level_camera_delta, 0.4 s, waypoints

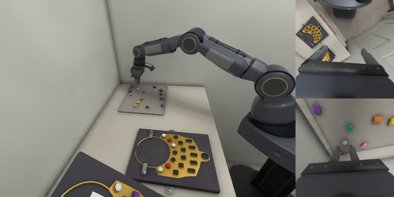R -95 469 853, -18 98 6, -32 0 -95, 29. L 361 52 108, 0 100 0, 64 0 -77, 110. Base. Camera 518, -3 57 82, 100 5 0

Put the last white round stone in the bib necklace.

R500525499500500500500 L500500500500500500500 B500500500
